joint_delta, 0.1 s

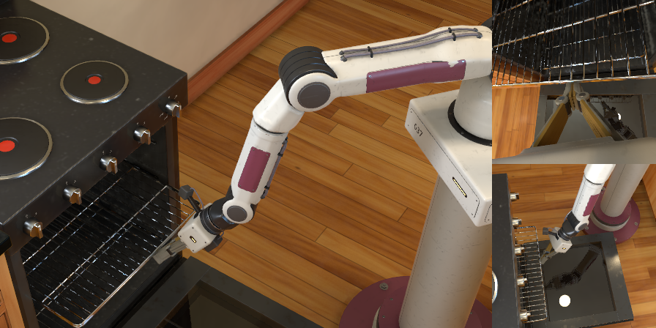R joints 9 88 78 24 -28 13, 690 -160 269, 59 -28 -76, -65 -72 -24, 0. Camera 938 1030 1750, -25 -67 -70, -95 33 3

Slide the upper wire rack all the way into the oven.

R537533407479532476501
